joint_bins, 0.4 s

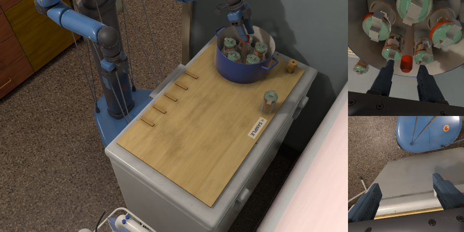R joints 0 -44 139 0 -95 0, 174 -215 953, 0 0 -100, 0 100 0, 94. L joints 5 -3 121 3 -86 -5, 514 244 1035, 53 0 -85, 0 100 0, 44. Torso joints 807. Base. Camera 921 -814 2000, -35 46 -82, 80 59 -1

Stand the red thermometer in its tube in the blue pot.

128 127 128 128 129 128 255 127 99 179 126 125 134 255 128 128 128 128
